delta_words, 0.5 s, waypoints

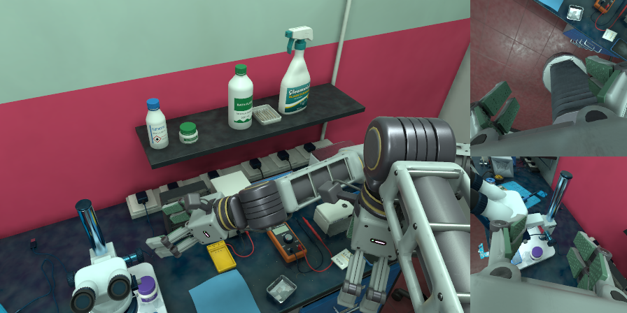R -143 579 480, -85 51 16, 19 -1 98, 79. L 192 465 308, 0 100 0, 34 0 94, 112. Camera 882, 0 62 78, 100 -1 0

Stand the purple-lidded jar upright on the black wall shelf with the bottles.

R down 47 tipaway 0 L down 47 near 1
